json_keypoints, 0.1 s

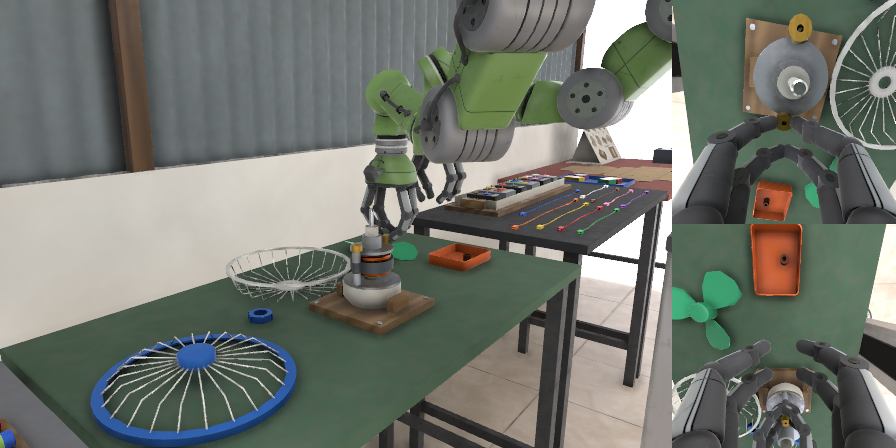R 410 -211 946, 0 0 -100, -100 0 0, 27, tips 18 -22 146, 18 22 146, -18 22 146, -18 -22 147. L 414 -56 897, 0 -1 -100, 99 12 0, 11, tips 19 13 145, 18 -14 145, -18 -4 145, -18 5 145. Base. Camera -145 733 1143, 65 -73 -23, -75 -66 -1
{"right": {"points": [410.7, -211.4, 1065.8, 433.9, -210.9, 945.7, 386.6, -210.8, 945.9], "thumb": [18.3, -21.8, 146.5], "index": [18.4, 21.5, 146.3], "middle": [-18.4, 21.8, 146.2], "ring": [-18.4, -21.5, 146.7]}, "left": {"points": [413.9, -54.6, 1016.8, 429.5, -53.8, 896.8, 398.4, -57.6, 896.8], "thumb": [19.1, 13.4, 144.6], "index": [18.4, -13.9, 145.5], "middle": [-18.4, -3.5, 144.7], "ring": [-18.4, 5.2, 145.0]}, "base": [0.0, 0.0, 0.000]}

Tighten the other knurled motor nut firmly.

{"right": {"points": [410.8, -211.7, 1065.7, 434.1, -211.2, 945.6, 386.8, -211.1, 945.8], "thumb": [18.2, -22.4, 146.2], "index": [18.4, 22.1, 146.2], "middle": [-18.4, 21.9, 146.1], "ring": [-18.4, -21.9, 146.8]}, "left": {"points": [411.3, -55.5, 1018.1, 421.3, -56.1, 898.1, 401.3, -55.3, 898.1], "thumb": [18.4, -20.0, 122.5], "index": [18.4, 33.3, 108.0], "middle": [-18.4, 40.4, 104.7], "ring": [-18.4, -38.8, 106.0]}}
